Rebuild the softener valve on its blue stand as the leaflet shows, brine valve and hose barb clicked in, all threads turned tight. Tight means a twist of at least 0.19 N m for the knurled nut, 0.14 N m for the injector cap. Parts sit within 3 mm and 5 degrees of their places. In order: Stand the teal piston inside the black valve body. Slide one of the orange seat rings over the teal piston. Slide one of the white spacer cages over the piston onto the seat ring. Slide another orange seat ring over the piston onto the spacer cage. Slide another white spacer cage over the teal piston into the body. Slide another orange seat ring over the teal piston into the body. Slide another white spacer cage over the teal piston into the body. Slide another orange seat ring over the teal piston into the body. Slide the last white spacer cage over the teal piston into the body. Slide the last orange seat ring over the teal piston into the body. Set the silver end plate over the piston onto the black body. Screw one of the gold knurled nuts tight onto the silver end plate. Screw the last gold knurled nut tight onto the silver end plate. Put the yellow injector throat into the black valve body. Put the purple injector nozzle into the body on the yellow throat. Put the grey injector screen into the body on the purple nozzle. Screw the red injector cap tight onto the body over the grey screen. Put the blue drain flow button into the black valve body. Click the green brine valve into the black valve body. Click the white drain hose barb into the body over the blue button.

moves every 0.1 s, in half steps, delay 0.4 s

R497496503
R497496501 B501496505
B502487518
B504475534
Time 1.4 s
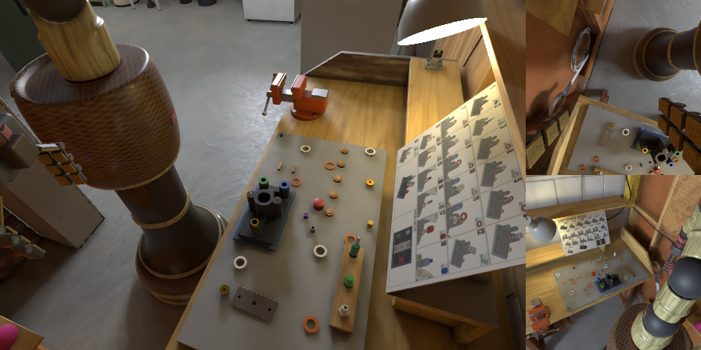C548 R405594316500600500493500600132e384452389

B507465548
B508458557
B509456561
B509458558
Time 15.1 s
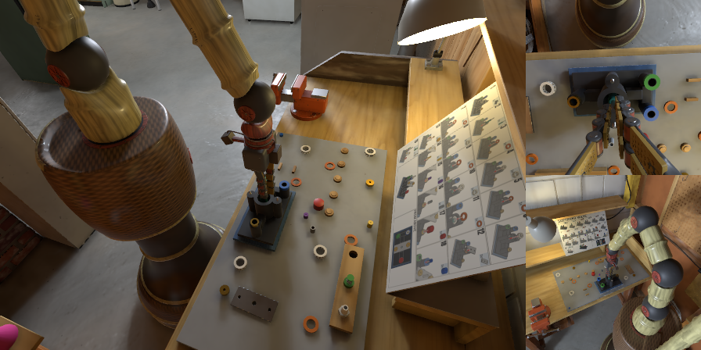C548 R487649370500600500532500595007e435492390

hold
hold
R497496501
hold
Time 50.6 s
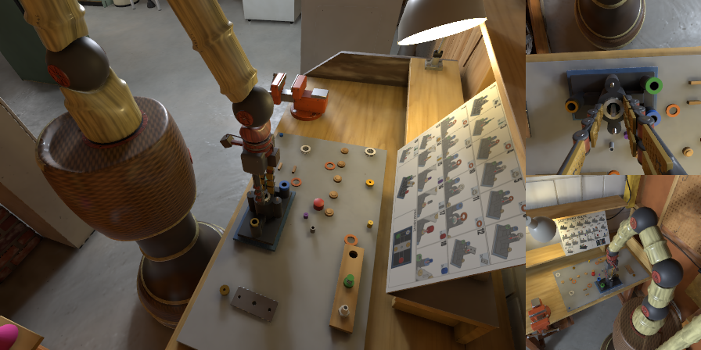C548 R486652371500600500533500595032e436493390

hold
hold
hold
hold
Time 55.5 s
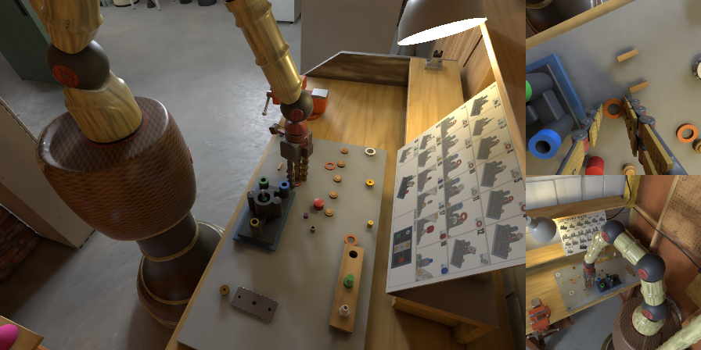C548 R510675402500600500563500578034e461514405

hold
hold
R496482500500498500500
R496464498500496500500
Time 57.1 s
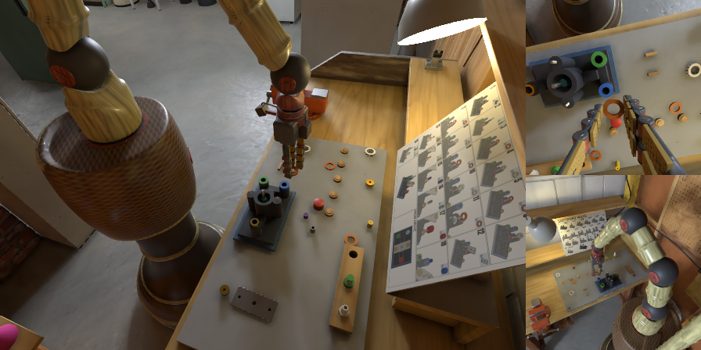C548 R505643385501600501546499589033e441492398

R447520486500490500500
R459518495499492502500
R476510501
hold
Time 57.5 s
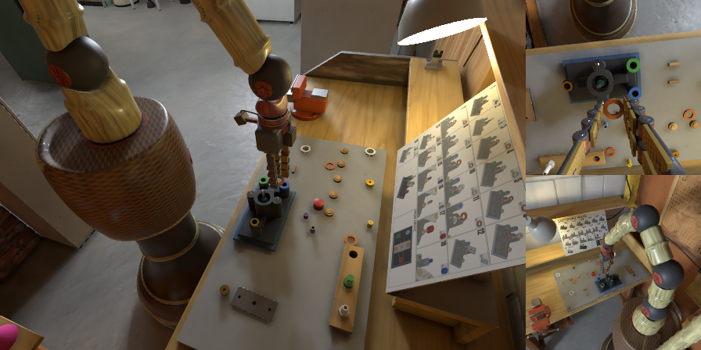C548 R494639373500600501537499593033e433488393

hold
hold
R498512499
R498526499
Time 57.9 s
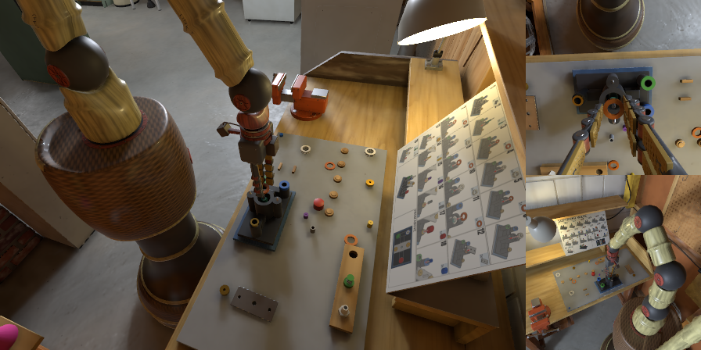C548 R486643371500600500532500595033e431488392

R497530501
R497524501
R497518503
R497514503
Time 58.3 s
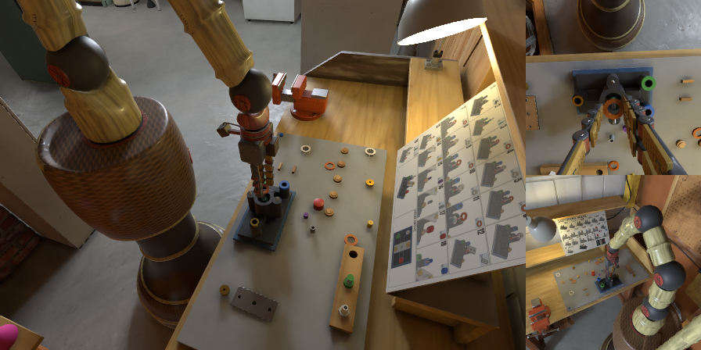C548 R486644371500600500532500595033e432489391

R497506501
hold
hold
hold
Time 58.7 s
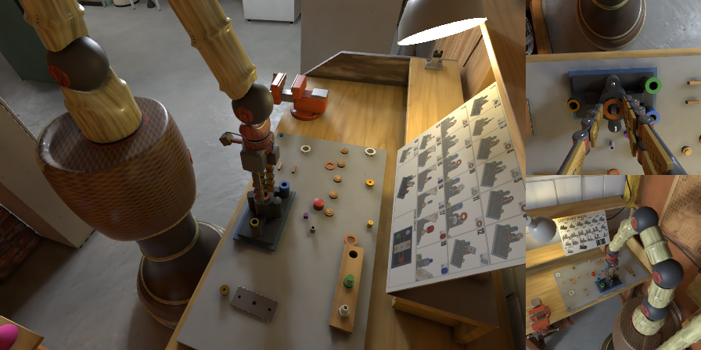C548 R486651371500600500532500595033e435492390

R497496501500500500511
hold
hold
hold
hold
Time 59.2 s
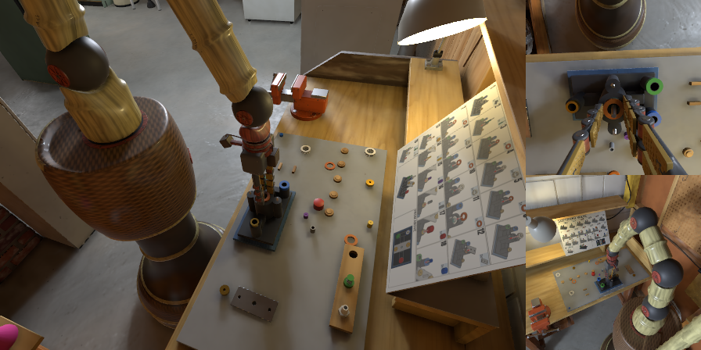C548 R486652371500600500532500595033e436493390

hold
hold
hold
R497482501
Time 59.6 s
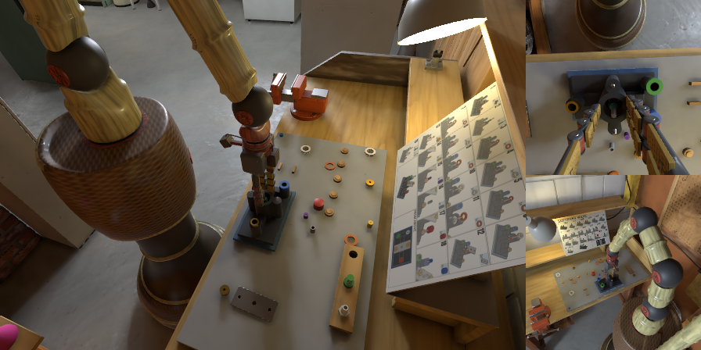C548 R486652371500600500532500595044e436493390

R497464501
R498452504
R501454509
R511464524
R522480544500500500500
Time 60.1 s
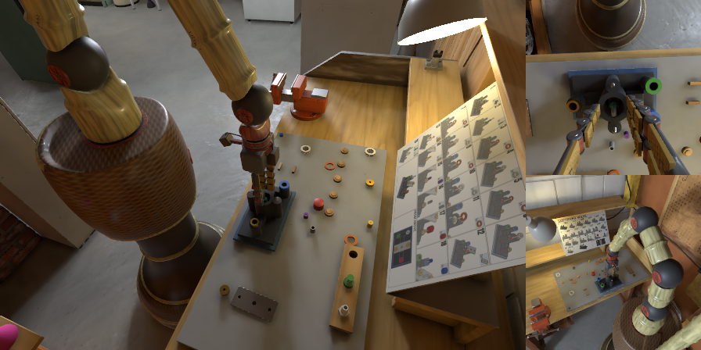C548 R486650371500600500532500595044e435492390

R536498570
R543510588
R545520593
R544526595
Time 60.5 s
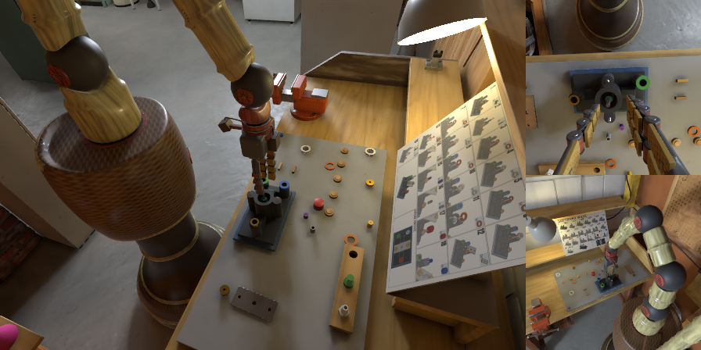C548 R487642374500600500532500595044e430487393

R545530593
R543534592
R542538590
R544540591
